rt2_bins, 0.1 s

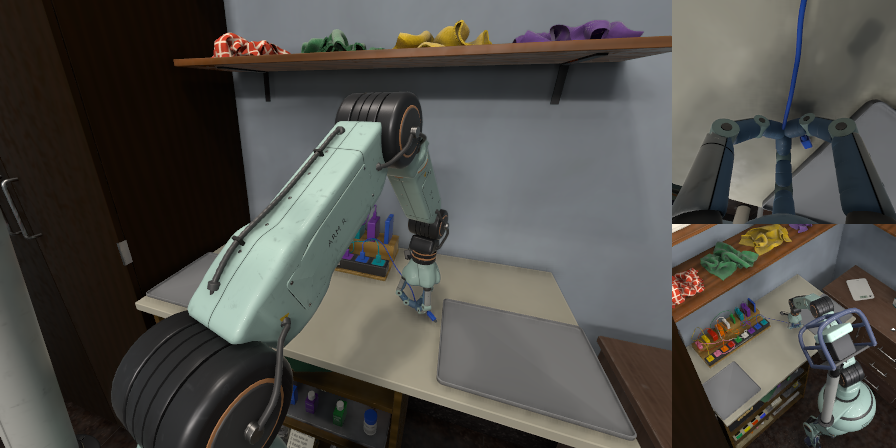R 545 -136 18, -1 0 -100, 4 -100 0, 0, tips 0 -7 133, 8 3 133, -6 3 134. Base. Camera -150 -185 551, 85 35 -40, 38 -93 0

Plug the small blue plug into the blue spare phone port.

0 128 129 125 128 128 128 255 128 128 128 128 128 128 128 128 128 128 128 128
